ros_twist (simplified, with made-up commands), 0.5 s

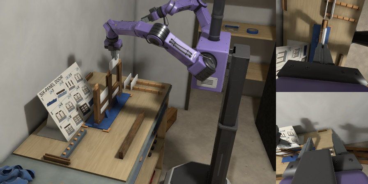R 514 -158 1330, 87 0 -49, 0 -100 0, 60. L 603 97 1171, 0 -26 -96, -100 0 0, 5. Base. Camera -12 1736 1924, 24 -84 -49, -96 -29 3

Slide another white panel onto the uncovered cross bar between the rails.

right_twist: {linear: {x: 0.000, y: 0.000, z: 0.000}, angular: {x: 0.00, y: 0.00, z: 0.00}}
right_gripper: {position: 0.060}
left_twist: {linear: {x: -0.001, y: -0.001, z: -0.053}, angular: {x: 0.00, y: 0.00, z: 0.00}}
left_gripper: {position: 0.000}
cmd_vel: {linear: {x: 0.000, y: 0.000}, angular: {z: 0.000}}
